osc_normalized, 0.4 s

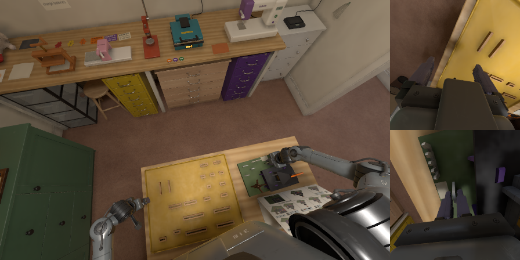R 154 -544 65, 0 0 -100, -99 13 0, 14. L 241 301 158, 0 0 -100, 7 -100 0, 93. Base. Head -23 69. Camera 211 -22 1050, 33 -14 -93, -39 -92 0

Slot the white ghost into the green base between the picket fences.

[0.159, -0.020, 0.396, -0.003, -0.002, 0.013, -0.14, 0.000, 0.000, 0.000, 0.000, 0.000, 0.000, -0.99, 0.000, 0.000, 0.000, 0.000, 0.000]
